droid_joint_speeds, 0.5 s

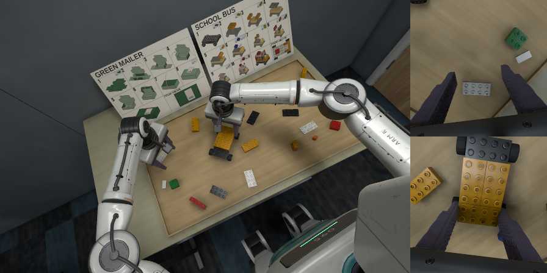R joints 97 2 -104 53 -76 84 -79, 567 -17 55, 1 0 -100, 78 62 0, 62. L joints 110 27 -121 63 116 -80 68, 588 240 95, 0 0 -100, -63 78 0, 73. Torso joints 281. Base. Camera 240 127 811, 43 -7 -90, -50 -85 -17

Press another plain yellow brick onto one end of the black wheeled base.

[0.00, 0.00, 0.00, 0.00, 0.00, 0.00, 0.00, 0.59, 0.00, 0.00, 0.00, 0.00, 0.00, 0.00, 0.00, 0.43, 0.000, 0.000, 0.000, 0.000]
